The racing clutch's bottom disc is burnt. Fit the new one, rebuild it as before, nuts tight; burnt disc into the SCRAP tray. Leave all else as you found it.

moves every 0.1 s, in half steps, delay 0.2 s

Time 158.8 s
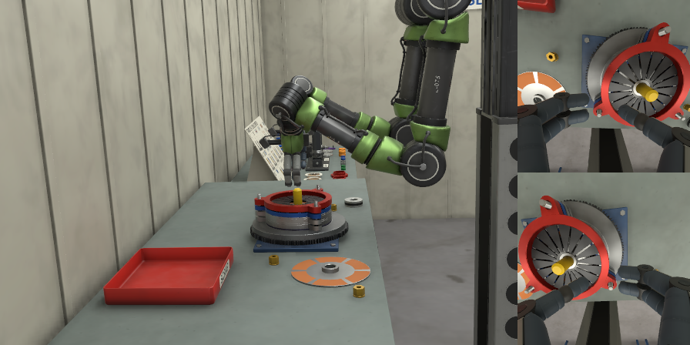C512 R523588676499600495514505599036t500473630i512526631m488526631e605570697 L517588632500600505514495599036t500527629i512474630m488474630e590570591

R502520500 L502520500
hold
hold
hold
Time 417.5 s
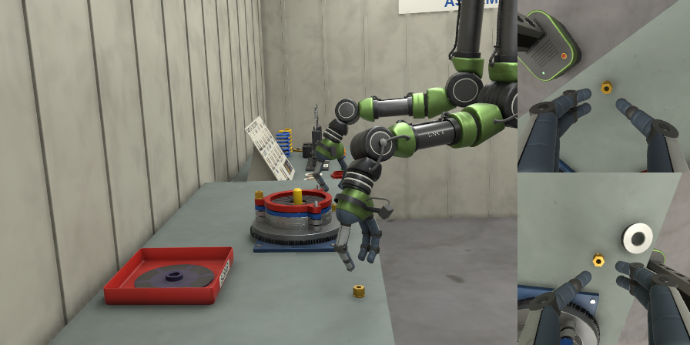C512 R552608711508600502598492517034t500474646i512525646m488525646e648537692 L544609545505600505427507432034t500526646i512474646m488475646e635537582

R500504500500376500500 L500498500500382500500
R502502498498368502500 L502498500500372500500
R502502500498366502500 L502496498498370500500
R500502498498366500500 L502498498498370500500
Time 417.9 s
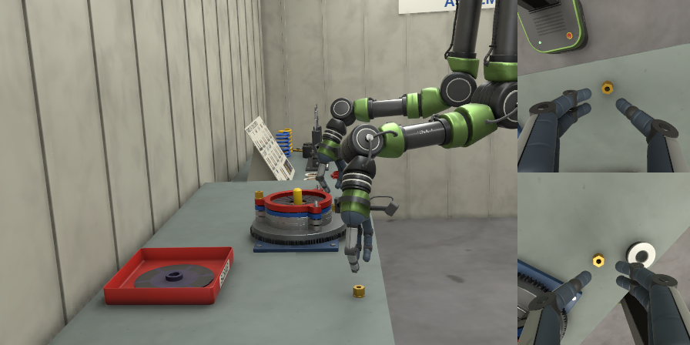C512 R552609711507600507577490563034t500474646i512525646m488525646e643537694 L544609546503600508468508406034t500526646i512474646m488475646e630537580

R500502498498366500500 L502498498498370500500
R500502498500366500500 L500498500500370500500
R502502498500364500500 L502496500501370508500
R502502500502364502500 L504496500501370514500
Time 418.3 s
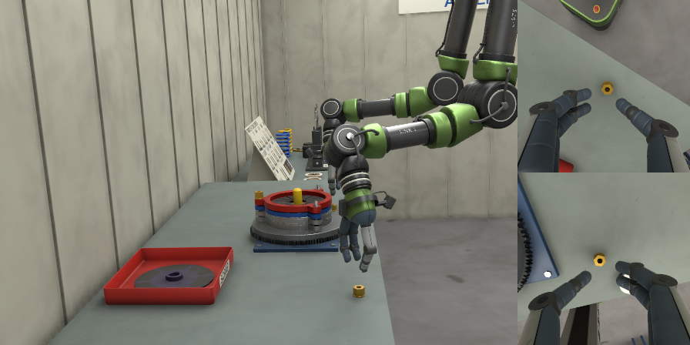C512 R552610711501600510514490598034t500474646i512525646m488525646e635535697 L544609546496600507538508408034t500526646i512474646m488475646e622536578

R504502498507366508500 L508498499500370522500
R506502500509366515500 L508498499502370528500
R506502498511366513500 L508498499506370528500
R504502500510366505500 L508498499510372525500
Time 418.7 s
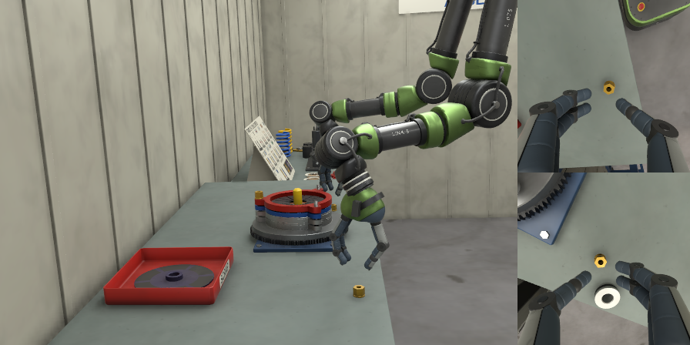C512 R551611711492599509444488582034t500474646i512525646m488525646e628534698 L543609546486599502588513455034t500526646i512474646m488475646e617535577

R502504498509366493500 L504498500515372515500
R500504500509366485500 L502500500520372504500
R498504500507366481500 L498498500523370492500
R500502500504366480500 L498498500525370484500
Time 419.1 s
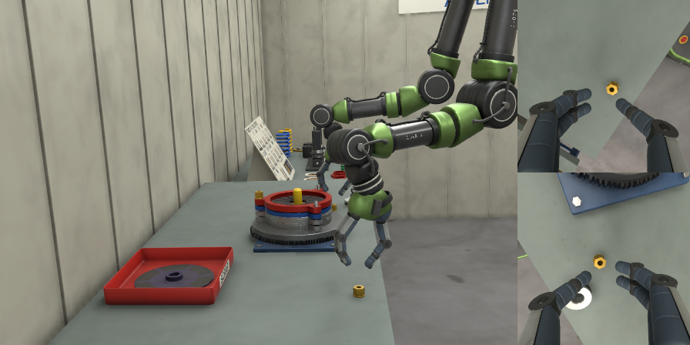C512 R552611711481598504404481522034t500474646i512525646m488525646e628534696 L544609546474596491593527524034t500526646i512474646m488475646e621536577

R502502500503366484500 L500498500523370480500
R504502500503366490500 L502498500519374480500
R504502502504364496500 L502496502513390485500
R504502502502364498500 L504496502509410491500
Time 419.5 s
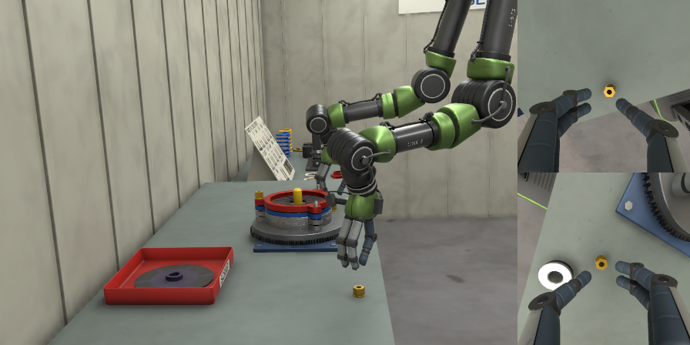C512 R551612711491600496413490451034t500474646i512525646m488525646e624533695 L543609545488599489555516582034t500526646i512474646m488475646e618535573

R504502502502364500500 L504498504504442498500
R502504502502366500500 L504498502502468500500
R502504502502366500500
R502504502504366500500
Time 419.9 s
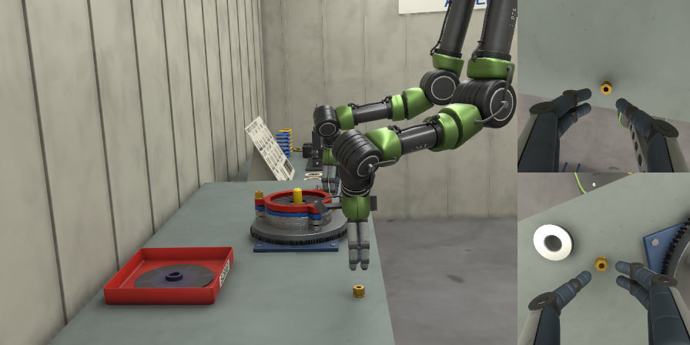C512 R551613711497600492470492405034t500474646i512525646m488525646e631535693 L544609545500600491506509599034t500526646i512474646m488475646e618535572

R502504500502366502500
R502502502502368502500
R500502502502384504500
R500502504502406504500
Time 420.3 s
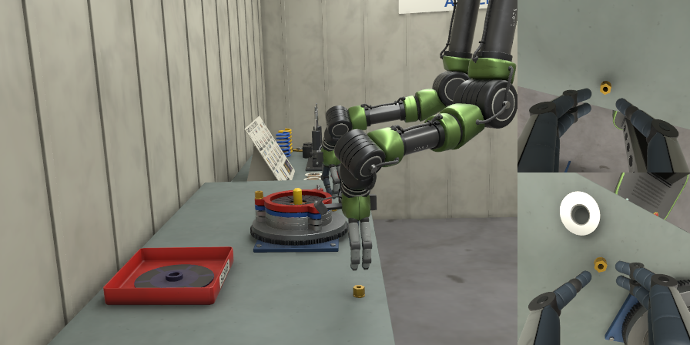C512 R551614711504600493542492410034t500474646i512525646m488525646e641536692 L544609546500600492500508600034t500526646i512474646m488475646e619535573

R500502504502440504500
R500504502
hold
R502504500500496500500
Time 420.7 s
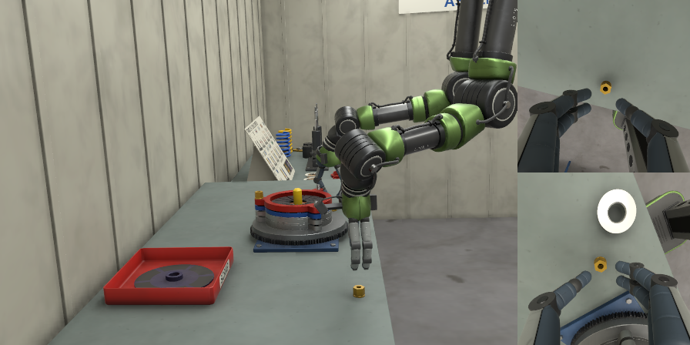C512 R551614711506600496584493446034t500474646i512525646m488525646e646537692 L544609546500600492500508600034t500526646i512474646m488475646e619535573

hold
hold
hold
R500516504500502500500
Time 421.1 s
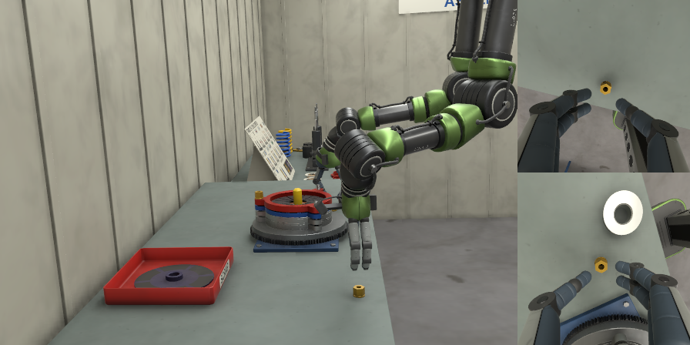C512 R551615711505600497587494450034t500474646i512525646m488525646e647537692 L544609546500600492500508600034t500526646i512474646m488475646e619535573

R500534504500506500500
R500540504500508500500
R500536502500508500500
R500530502500506500500
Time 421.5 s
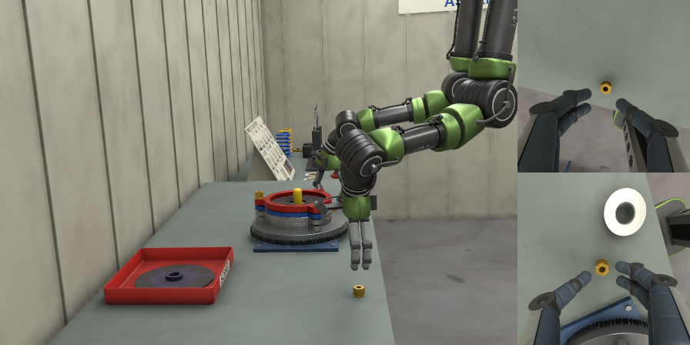C512 R551618711506600497586494449034t500474646i512525646m488525646e646537692 L544609546500600492500508600034t500526646i512474646m488475646e619535573

R502524502
R502516500
hold
hold
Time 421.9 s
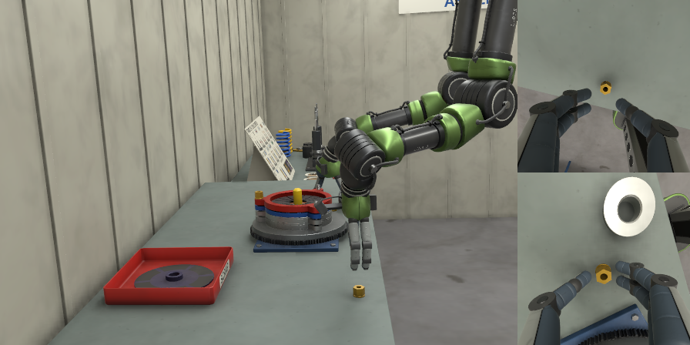C512 R551623711506600497584493446034t500474646i512525646m488525646e643537693 L544609546500600492500508600034t500526646i512474646m488475646e619535573

hold
R502500502
hold
Rt500504500i500497500m500497500
Rt500512500i500489500m500489500
Rt500509498i500494499m500494499
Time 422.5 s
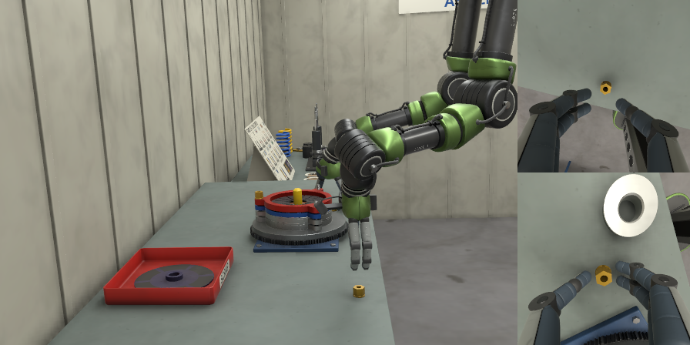C512 R551624711506600497584493446034t500474646i512525646m488525646e643537693 L544609546500600492500508600034t500526646i512474646m488475646e619535573

Rt500502500i500498500m500499500
Rt500503500i500496500m500496500
Rt500499501i500497501m500501501
Rt500499500i500496500
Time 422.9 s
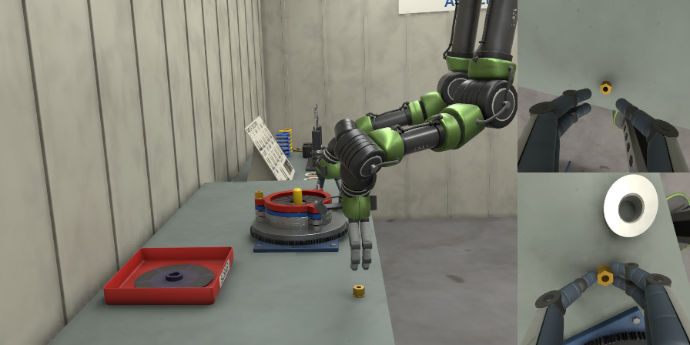C512 R551624711506600497584493446020t500482645i512518646m488519646e643537693 L544609546500600492500508600034t500526646i512474646m488475646e619535573

Rt500508497i500495498m500494498
Rt500518492i500489495m500486495
Rt500515494i500491496m500488496
R502494500t500514494i500490496m500486495
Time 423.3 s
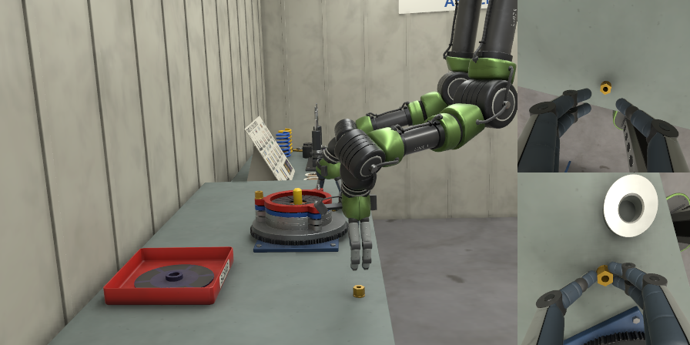C512 R551624711506600497584493446014t500484645i512514646m488517646e643537693 L544609546500600492500508600034t500526646i512474646m488475646e619535573

R502472500500494500500t500515494i500489496m500484494
R502442500498488500500t500517493i500488496m500483494
R502408500498478498500
R502380500498472498500m500483493
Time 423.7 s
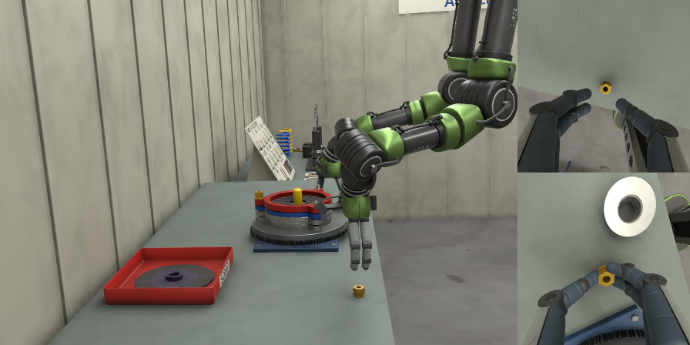C512 R551623711506600497584494447012t500486644i512513645m488517646e643537693 L544609546500600492500508600034t500526646i512474646m488475646e619535573

R502364496500470498500
R499358486500474498500t500517492i500488495m500482493
R491370459500474496500t500518491i500487494m500481492
R484392427498474496500
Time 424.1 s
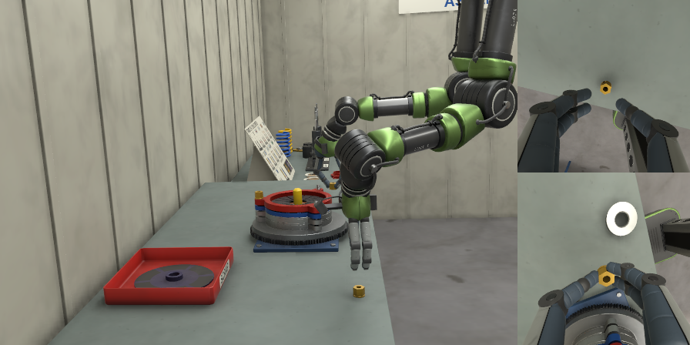C512 R551604711507600497591493460011t500487644i512512645m488517646e648537692 L544609546500600492500508600034t500526646i512474646m488475646e619535573

R476428396498470496500
R470460376498466496500
R465482362500464496500
R465492358500464496500
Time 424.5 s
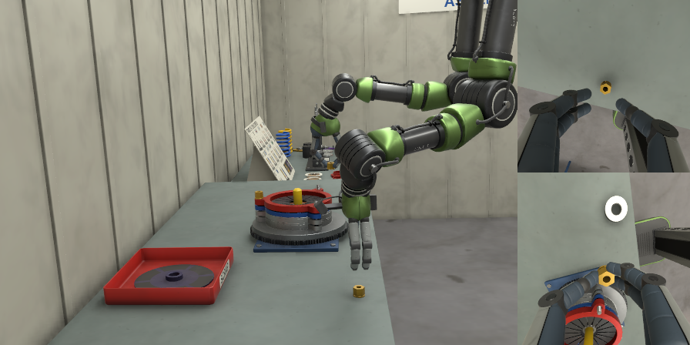C512 R548588699509600498596491474011t500487644i512512645m488517646e647537692 L544609546500600492500508600034t500526646i512474646m488475646e619535573

R465496356498464496500
R467498356498464496500
R467500358498466496500
R467498358498468498500
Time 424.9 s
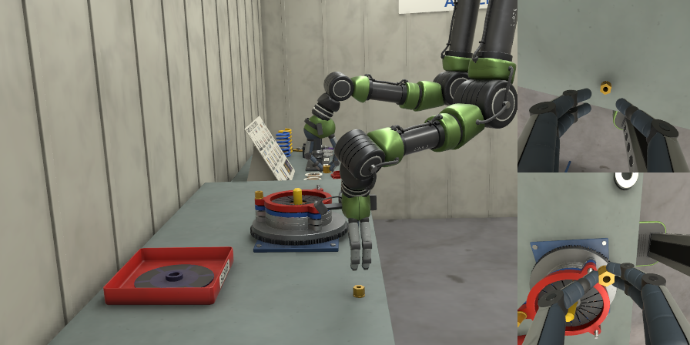C512 R542586677512599500599488494011t500487644i512512645m488517646e639536690 L544609546500600492500508600034t500526646i512474646m488475646e619535573

R465498358498470498500
R465498356498470498500
R465498358500474500500
R469502364500478500500
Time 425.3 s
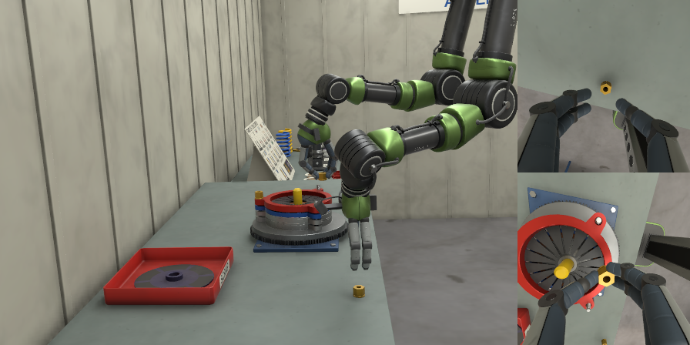C512 R536586654513599502598487512011t500487644i512512645m488517646e629534684 L544609545500600492500508600034t500526646i512474646m488475646e619535573

R475518390
R484534421498492500500t500517492i500488495 L502498502
R493534456
hold
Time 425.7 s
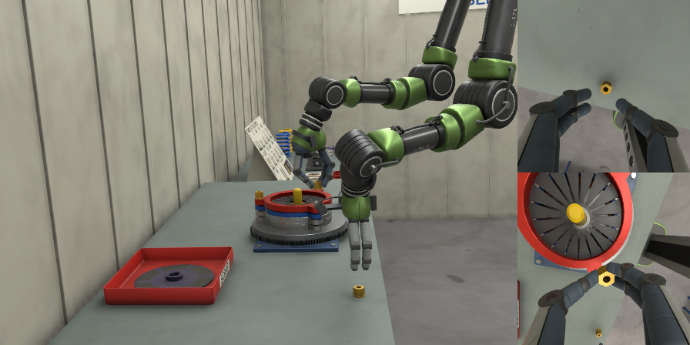C512 R531588633514599504596486523011t500487644i512512645m488517646e619530675 L544609545500600492500508600034t500526646i512474646m488475646e619535573

hold
hold
hold
hold
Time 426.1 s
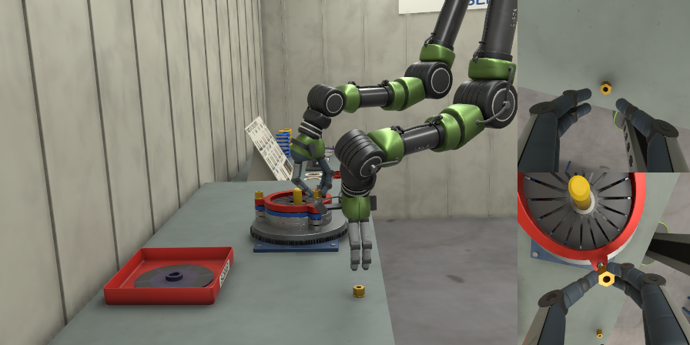C512 R530592629514599504596486524011t500487644i512512645m488517646e616528672 L544609546500600492500508600034t500526646i512474646m488475646e619535573

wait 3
R500498504
hold
hold
R502498502
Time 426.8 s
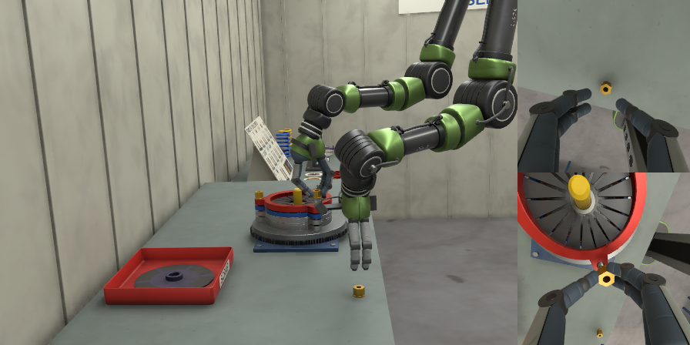C512 R530592629513599504596486524011t500487644i512512645m488517646e616528672 L544609545500600492500508600034t500526646i512474646m488475646e619535573

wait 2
R502502504498500504500
R500508504496500506500
R498512506496500506500
R498514504496500504500
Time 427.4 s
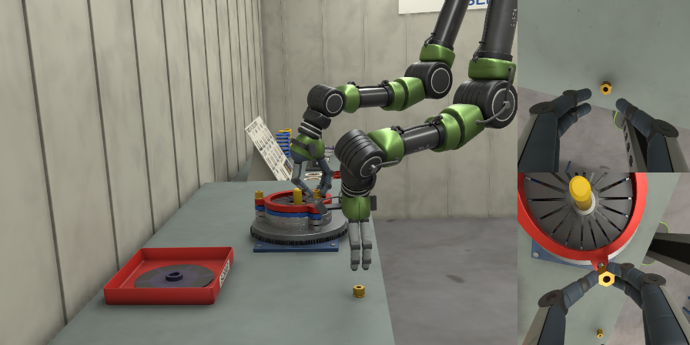C512 R530592629513599504596487524011t500487644i512512645m488517646e616528672 L544609545500600492500508600034t500526646i512474646m488475646e619535573

R500514504
R502514502
R502516502
R502516502
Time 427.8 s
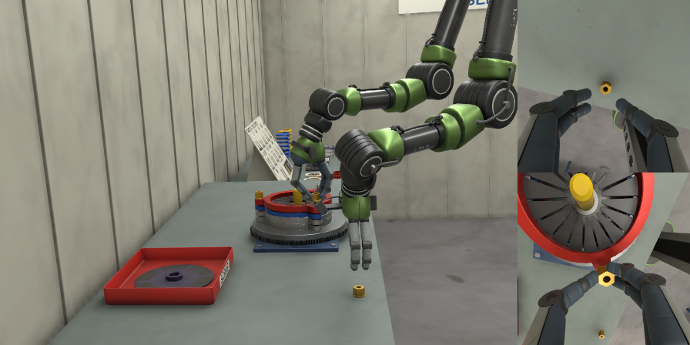C512 R529594630510599502596489524011t500487644i512512645m488517646e617529673 L544609546500600492500508600034t500526646i512474646m488475646e619535573

hold
hold
Rt500516493m500480491
R502504504
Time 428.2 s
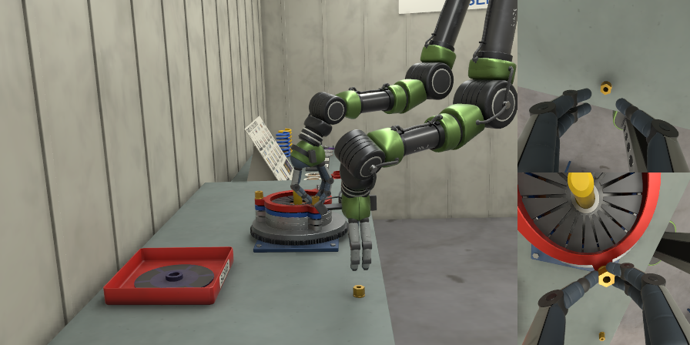C512 R529596630510599501596490524011t500487644i512512645m488517646e617528673 L544609545500600492500508600034t500526646i512474646m488475646e619535573

hold
hold
R504500506500546500500t500517492
R505496508500590500500
R505496508500628500500
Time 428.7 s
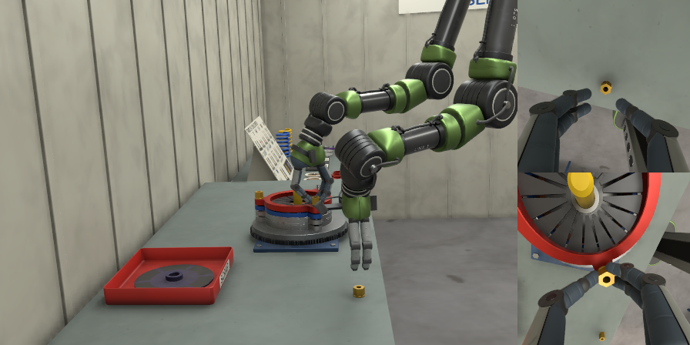C512 R529596630510599501597490523011t500487644i512512645m488517646e617528673 L544609545500600492500508600034t500526646i512474646m488475646e619535573

R505496510500644502500t500518492m500479491
R507496508502652502500t500519492
R507496508502654502500
R507496508502654502500
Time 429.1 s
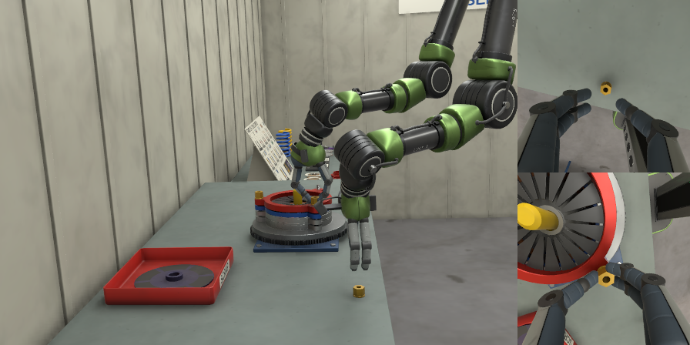C512 R530596630510599494590489459011t500486644i512511645m488517646e615527670 L543609545500600492500508600034t500526646i512474646m488475646e619535573

R506496506502654502500
R506496506502654502500
R508496503502654500500t500517492m500479491
R508496503502654500500
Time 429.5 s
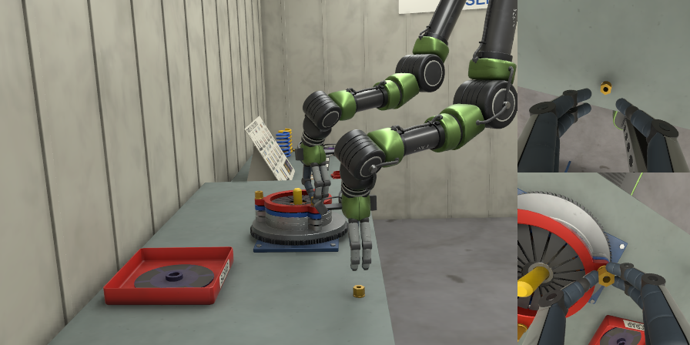C512 R530596630502599489529489405011t500487644i512512645m488517646e609522665 L544609545500600492500508600034t500526646i512474646m488475646e619535573

R506496502502654500500
R506496502500654498500t500516493i500490496m500480491
R506496502500654498500
R504496500500654498500
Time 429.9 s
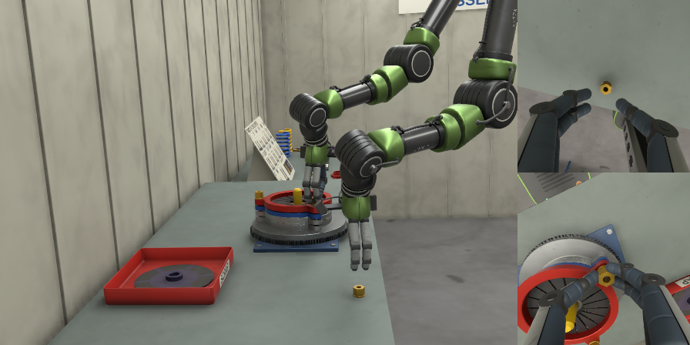C512 R531596630492599492448489415011t500487644i512512645m488517646e600515661 L544609545500600492500508600034t500526646i512474646m488475646e619535573

R504496500500656498500
R502498500498656500500
R502498500498656500500
R500498500498656500500t500515493
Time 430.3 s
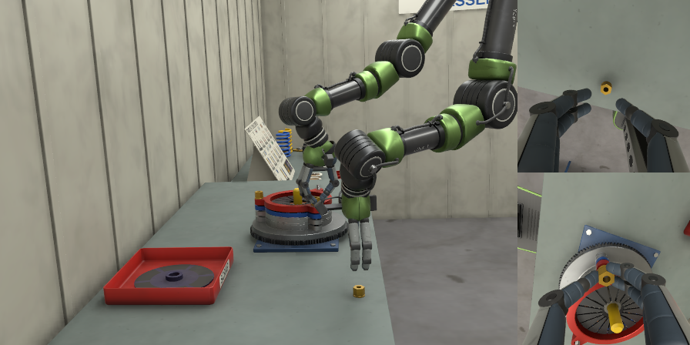C512 R531596629489599500402489483011t500487644i512512645m488517646e594512662 L543609545500600492500508600034t500526646i512474646m488475646e619535573

R500498502496656500500
R498496502496656500500
R498498502496656500500
R498498504496656502500t500517493
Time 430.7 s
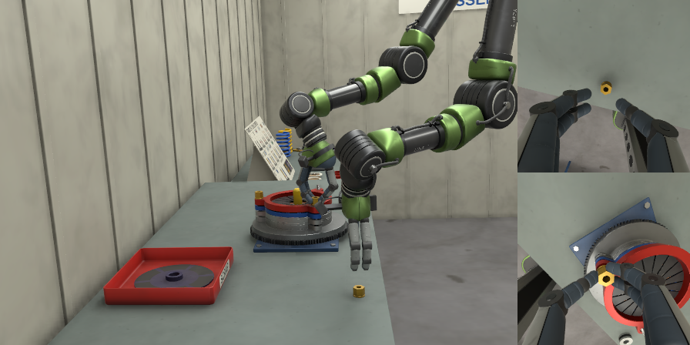C512 R531596629492599509422488562011t500486644i512512645m488517646e598516667 L543609545500600492500508600034t500526646i512474646m488475646e619535573

R498498504498656502500
R498498506498656502500
R498498506496650502500
R500498504496612504500
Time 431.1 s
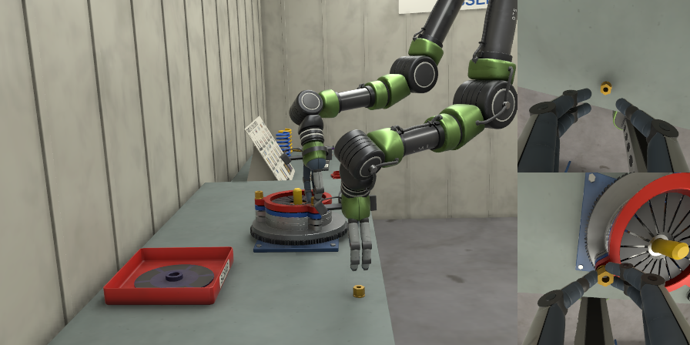C512 R530596629501599512495488599011t500485644i512511645m488516646e606523672 L543609545500600492500508600034t500526646i512474646m488475646e619535573

R500496502496566504500
R502496502498530504500i500492496m500482492
hold
hold
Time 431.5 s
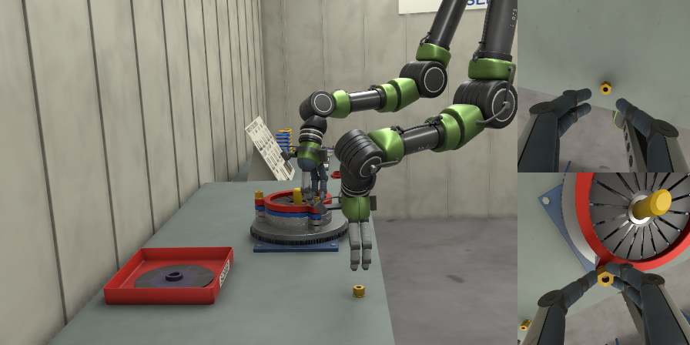C512 R529597629507599508550489586011t500485644i512511645m488516646e613527674 L543609546500600492500508600034t500526646i512474646m488475646e619535573

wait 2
Rt500514494i500494497m500486494
Rt500505498i500498499m500494498
Rt500499500i500501500m500501500
Rt500498500i500502500m500502500
Rt500497500i500503500m500503500
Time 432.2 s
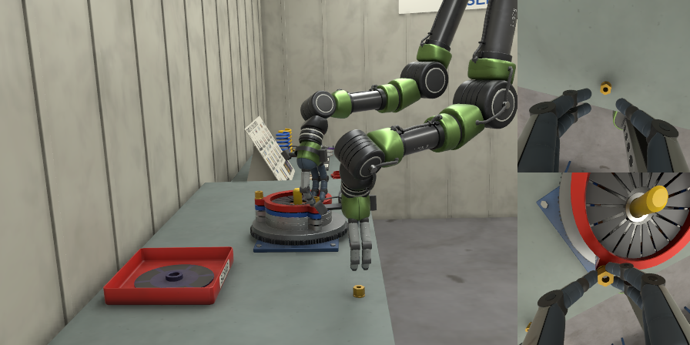C512 R530596629507599508553490584012t500485645i512511645m488517646e614528674 L543609545500600492500508600034t500526646i512474646m488475646e619535573

Rt500497500i500504500m500504500
Rt500492500i500511501m500507500
Ri500513501m500505500
Ri500509501
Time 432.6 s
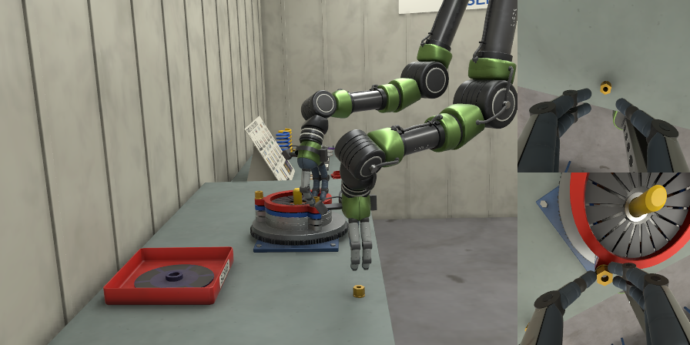C512 R530596629507599508553490584020t500481645i512515645m488520646e614528674 L544609545500600492500508600034t500526646i512474646m488475646e619535573

Rt500498501i500503501
R502498502500494500500
R504498504500456500500
R508496505500410500500
